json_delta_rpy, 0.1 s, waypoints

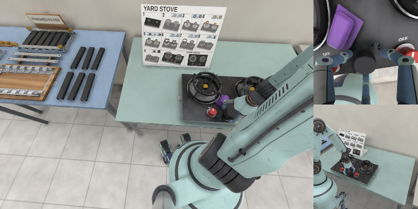R 120 -261 69, 0 0 -100, -89 -46 0, 75, tips 0 -44 146, 41 23 146, -40 24 146. Base. Head -17 66. Camera 32 192 664, 39 -12 -91, -30 -96 0

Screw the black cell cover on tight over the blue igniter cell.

{"arm": {"position": {"x": 0.7, "y": -0.3, "z": -0.5}, "rotation": {"roll": 0.1, "pitch": -0.1, "yaw": 0.2}, "grip": 0.55, "thumb": {"thumb_x": 0.0, "thumb_y": -4.0, "thumb_z": 0.6}, "index": {"index_x": -0.4, "index_y": 0.2, "index_z": -0.3}, "middle": {"middle_x": -0.5, "middle_y": -0.1, "middle_z": 0.0}}, "base": {"forward": -0.1, "left": 0.2, "turn_left": 0.0}, "head": {"pan": -0.1, "tilt": -0.1}}
